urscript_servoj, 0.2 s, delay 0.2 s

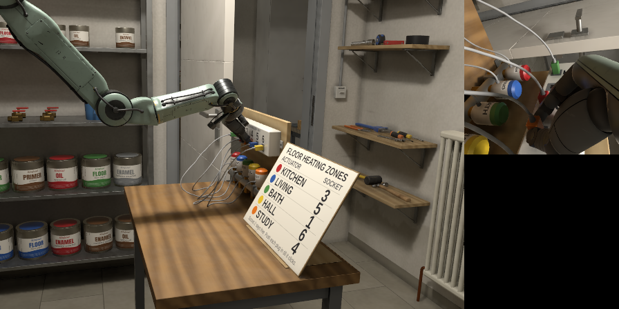R joints 28 35 69 44 -68 -107, 792 -223 222, 61 -26 -75, 45 89 6, 3, tips 21 40 148, 22 70 149, 8 54 76, -14 52 68. Torso joints 752. Base. Camera -440 -1237 504, 74 64 -21, 66 -75 3
servoj([0.4863, 0.6024, 1.2074, 0.7673, -1.1949, -1.8737])
rq_move(249)
set_thumb([0.021, 0.040, 0.148])
set_index([0.022, 0.070, 0.149])
set_middle([0.008, 0.054, 0.076])
set_ring([-0.014, 0.052, 0.068])
set_torso([0.752])
set_base([0.000, 0.000, 0.0000])

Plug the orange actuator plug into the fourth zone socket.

servoj([0.4896, 0.6423, 1.1220, 0.7918, -1.1718, -1.9245])
rq_move(255)
set_thumb([0.023, 0.076, 0.132])
set_index([0.029, 0.035, 0.132])
set_middle([0.008, 0.054, 0.075])
set_base([0.000, 0.000, 0.0002])
